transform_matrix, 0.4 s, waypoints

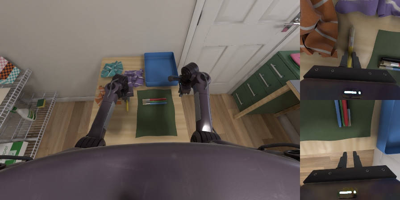R 530 -218 841, 0 0 -100, 100 1 0, 19. L 531 140 778, 0 0 -100, 8 -100 0, 13. Base. Camera 122 -3 1500, 49 -2 -87, -4 -100 0
right matrix: -0.007 1.000 0.001 0.530 1.000 0.007 -0.001 -0.218 -0.001 0.001 -1.000 0.841; gripper: 0.019
left matrix: 0.997 0.076 0.001 0.531 0.076 -0.997 0.004 0.140 0.001 -0.004 -1.000 0.778; gripper: 0.013
base: 0.000 0.000 0.000

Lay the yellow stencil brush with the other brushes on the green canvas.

right matrix: -0.007 1.000 0.002 0.530 1.000 0.007 -0.001 -0.218 -0.001 0.002 -1.000 0.841
left matrix: 0.998 -0.065 0.003 0.525 -0.065 -0.998 0.004 0.125 0.002 -0.004 -1.000 0.823; gripper: 0.009
